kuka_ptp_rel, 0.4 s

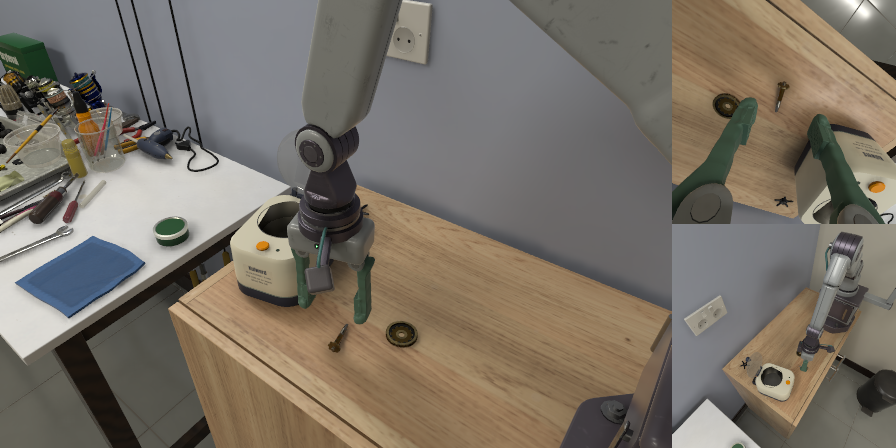R joints -4 51 113 -1 16 78, 390 24 75, 1 -1 -100, 96 29 0, 57. Camera 115 339 511, 51 -61 -61, -78 -63 -3

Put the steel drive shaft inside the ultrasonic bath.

PTP_REL {A1 0.46, A2 5.48, A3 -0.88, A4 1.77, A5 -4.65, A6 -2.31}
GRIP(22.3)
